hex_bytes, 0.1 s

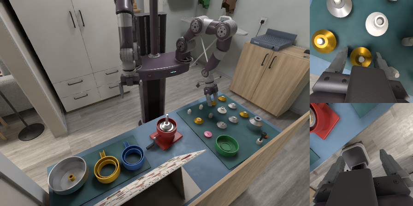R -137 529 706, 1 99 -14, -100 0 -8, 94. L 404 709 854, 28 91 -30, -73 0 -68, 70. Base. Camera 740, -1 64 77, 100 1 0

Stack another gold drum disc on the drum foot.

8008008008008008000008008008008008008006F3800800800
